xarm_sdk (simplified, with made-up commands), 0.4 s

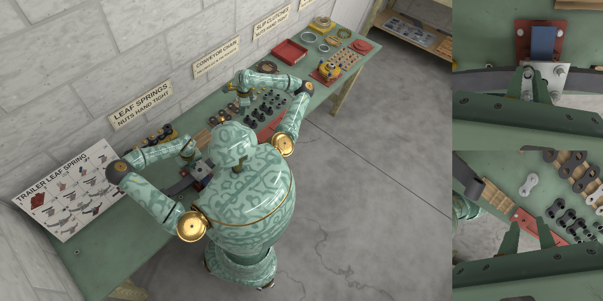R 383 -326 244, 0 0 -100, 79 -62 0, 31. L 368 35 124, 0 0 -100, -20 -98 0, 18. Base. Camera -188 339 1268, 38 -37 -85, -70 -72 0
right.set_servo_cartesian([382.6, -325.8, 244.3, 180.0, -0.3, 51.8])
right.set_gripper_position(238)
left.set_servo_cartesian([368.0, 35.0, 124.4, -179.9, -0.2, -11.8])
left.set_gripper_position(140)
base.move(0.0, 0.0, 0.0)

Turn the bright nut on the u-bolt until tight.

right.set_servo_cartesian([382.3, -326.0, 244.4, 180.0, -0.3, 51.8])
left.set_servo_cartesian([367.7, 34.3, 125.0, -179.8, -0.1, -40.5])
left.set_gripper_position(225)
base.move(0.2, 0.1, 0.0)
